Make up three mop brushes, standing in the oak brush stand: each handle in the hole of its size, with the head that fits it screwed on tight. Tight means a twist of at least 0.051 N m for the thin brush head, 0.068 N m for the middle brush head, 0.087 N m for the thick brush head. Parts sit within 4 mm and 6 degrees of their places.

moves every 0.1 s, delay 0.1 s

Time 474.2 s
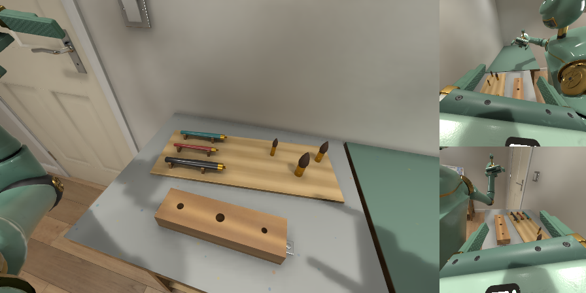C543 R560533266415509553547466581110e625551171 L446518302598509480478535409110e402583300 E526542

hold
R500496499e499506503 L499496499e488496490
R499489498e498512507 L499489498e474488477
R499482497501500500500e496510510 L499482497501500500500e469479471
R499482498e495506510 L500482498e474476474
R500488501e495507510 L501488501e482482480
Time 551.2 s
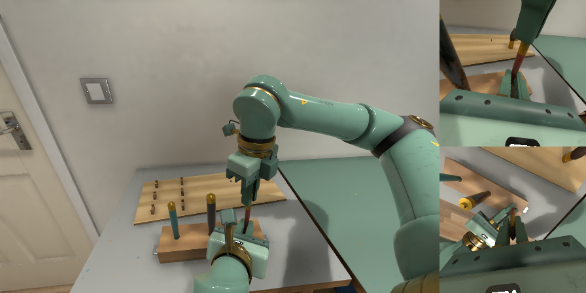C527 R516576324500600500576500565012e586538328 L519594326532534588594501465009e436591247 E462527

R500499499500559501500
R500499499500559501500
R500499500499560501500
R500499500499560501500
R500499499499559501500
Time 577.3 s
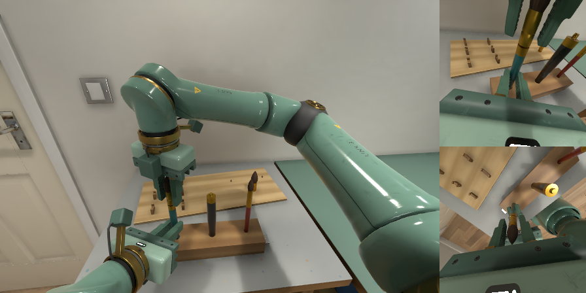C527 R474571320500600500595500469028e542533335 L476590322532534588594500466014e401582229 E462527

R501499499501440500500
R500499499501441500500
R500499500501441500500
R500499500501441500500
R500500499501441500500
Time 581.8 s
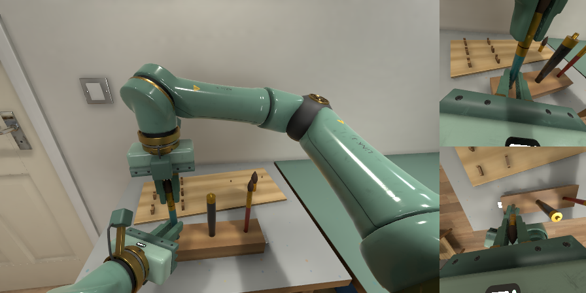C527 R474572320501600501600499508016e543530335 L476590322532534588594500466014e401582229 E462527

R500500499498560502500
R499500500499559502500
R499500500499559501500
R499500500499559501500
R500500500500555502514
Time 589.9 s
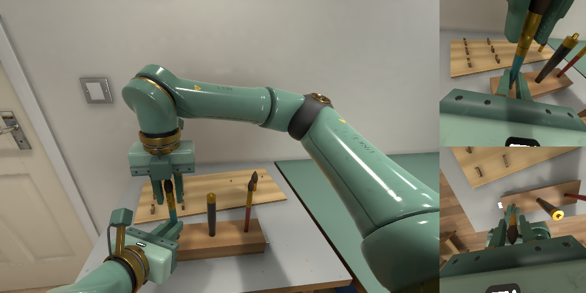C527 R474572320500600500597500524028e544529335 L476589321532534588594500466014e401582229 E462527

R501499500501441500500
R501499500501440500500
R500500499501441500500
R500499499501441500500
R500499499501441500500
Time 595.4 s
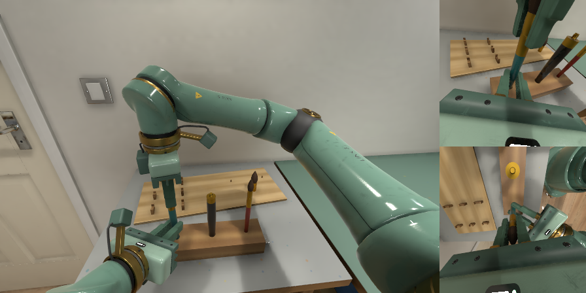C527 R474572320500600499532499405016e541537336 L476590322532534588594500466014e401582229 E462527

hold
hold
R500499500
R500498500500499500500
R500494499500497500500
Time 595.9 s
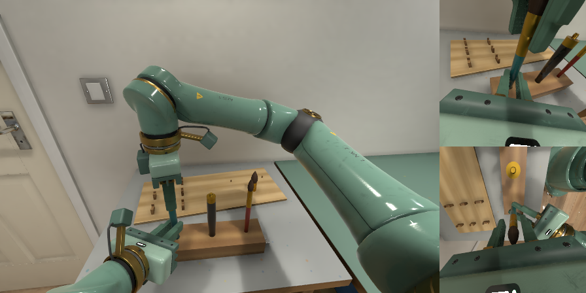C527 R474572320500600500532500405032e542537336 L476590322532534588594500466014e401582229 E462527

R501487499500493500500
R502473500500486500500
R504463502500479499500 L500500500500500500514
R511465509501475499500
R520476517501472500500
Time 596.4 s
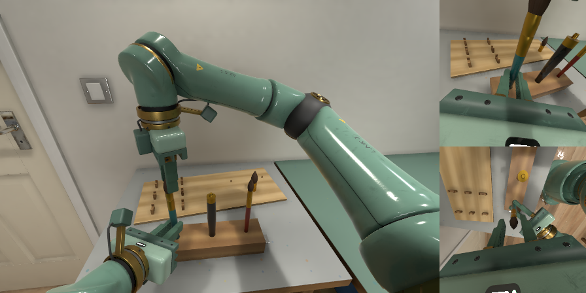C527 R475560321500600500555500417032e542529335 L476590322532534588594500466027e401582229 E462527

R529495526501471500500 L501499499
R534512531501471500500 L500499498
R535522532501472499500 L498500493
R536526532501472499500 L496500486
R536525532501472499500 L492499478500500500503
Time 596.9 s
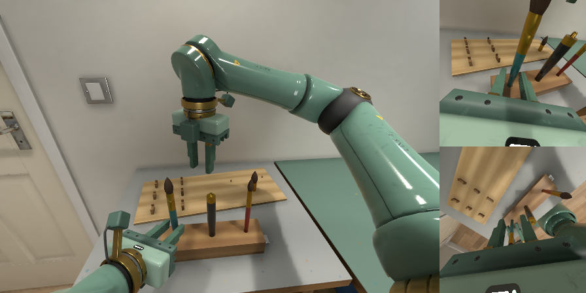C527 R491563337500600500590500457032e559526334 L475590319532534588594500466028e400582228 E462527

R537523532501471500500 L491499474
R537519533501472500500 L494499477
R539517535501472499503 L501499484500500500495
R539516536501472499500 L513497494
R539516535501472499505 L525495501
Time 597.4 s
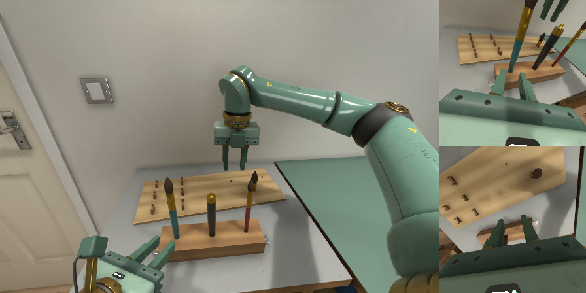C527 R512574355500600499600500509035e578532331 L473589309532534588594500466026e396584220 E462527

R537515534501473499500 L533494504
R534515530501476499500 L536493504500500501510
R525516522501482500500 L531494503
R515515514501489500500 L524497502500500500504
R506511506501495500500 L514499501
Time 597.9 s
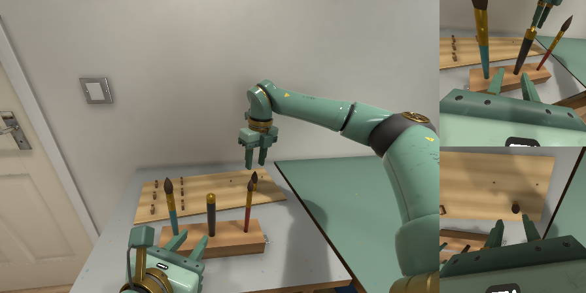C527 R529584370500600499587501549040e586536327 L490586311532534588594501466040e407586232 E462527

R502507501501498500503 L507499500
hold
R500500500
hold
hold
hold
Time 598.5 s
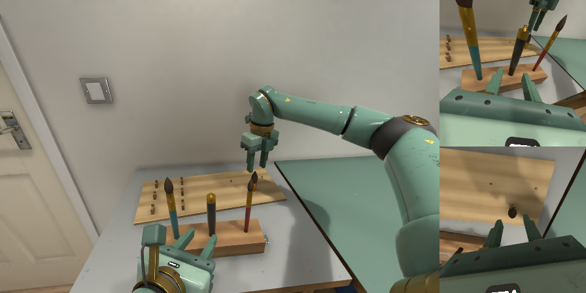C527 R530586371500600500586500552043e587538327 L493586311532534588594500466040e411587235 E462527

R500504500 L501499502
R499510500 L502499505
R500522500 L504500510
R500532501500500500494 L506499514500500500496e509500508
R500536501 L507499516
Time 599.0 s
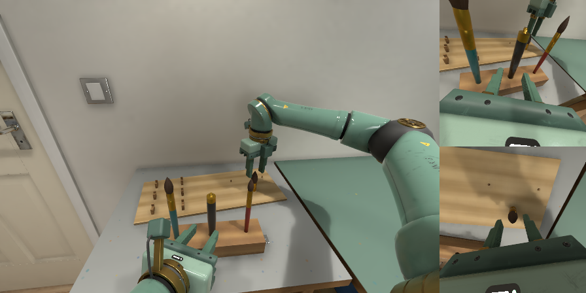C527 R530594372500600500586500552043e587540327 L494586315532534588594501466040e412587236 E462527

R500532500500500500495 L506499516500500500496
R500521499 L506499515
R500510499 L505499513
R500503500 L503499509
L502499504
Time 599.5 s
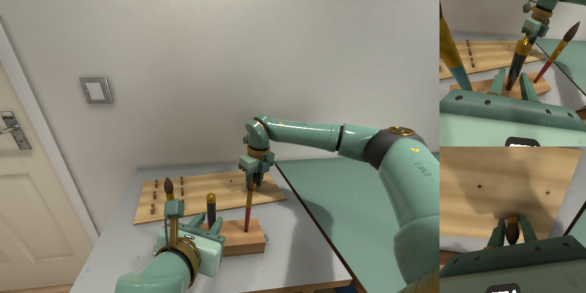C527 R530606372500600500586500552032e587544328 L497586323532534588594501466032e416585241 E462527

L501500501
hold
hold
R500499499500500500468 L500499500500500500468
hold
hold
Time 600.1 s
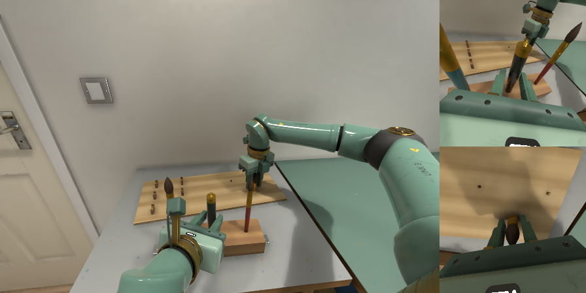C527 R530606372500600500586500552027e587544328 L497586324532534588594501466019e417585242 E462527

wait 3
R500498500
R500496500
R500492499500496500500
R499486497501490500500
R497476495501478500500
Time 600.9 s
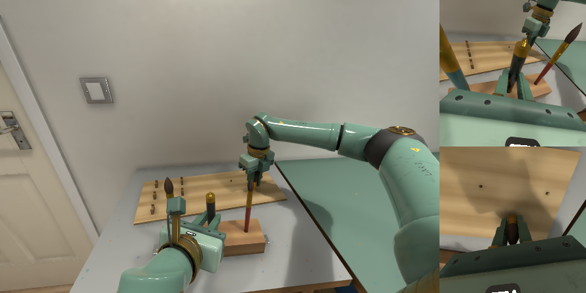C527 R529604372500600500584500554020e587544328 L497586324532534588594501466019e417584242 E462527

R495468492500467499500
R493465489500459499500
R490465487500455499500
R485467483500454499500e494482501
R481470480500453499500e492481502
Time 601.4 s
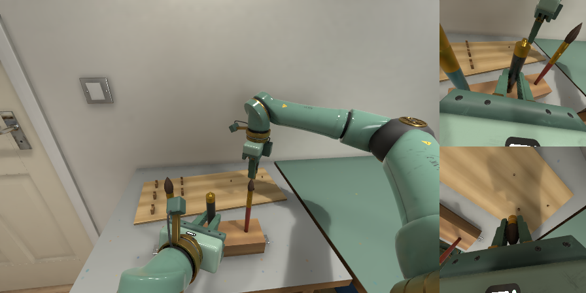C527 R526588367500600501536500593020e587538327 L497586324532534588594501466019e417584242 E462527

R478472477500452499500
R477473476500452499500
R476474477500453499500
R476474476500453500500
R477475476500453500500
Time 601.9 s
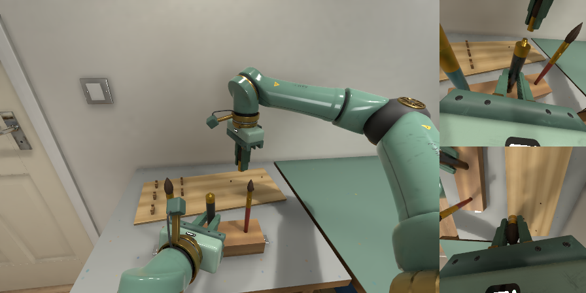C527 R514573356500600500450500586020e580529329 L497586324532534588594501466019e417585242 E462527

R478476474500452499500
R479481471500452499500
R481487468500454500500
R484492465500454500500
R485496463500454500500
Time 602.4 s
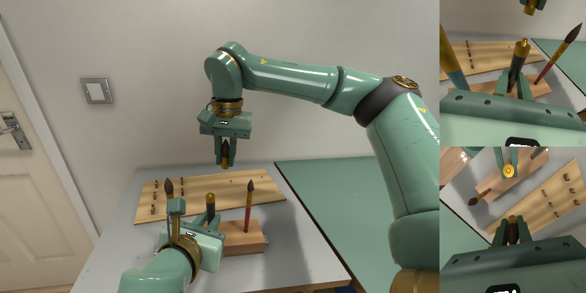C527 R502563341500600500401500515020e573520329 L497586324532534588594501466019e417585242 E462527

R486499464500457500500
R487500467500462500500
R491503476500472500500e492494499
R495507486500483500500
R498507494500492500500
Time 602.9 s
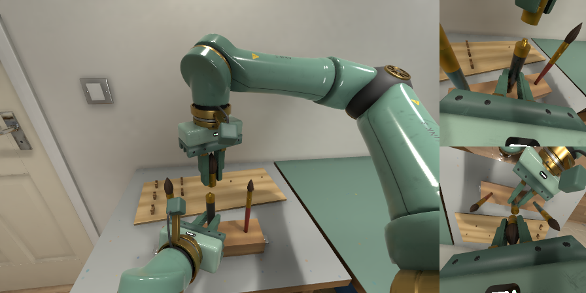C527 R495562324500600501417500444020e567516329 L497586324532534588594501466019e417585242 E462527

R499504498
hold
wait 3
R501500499
hold
hold
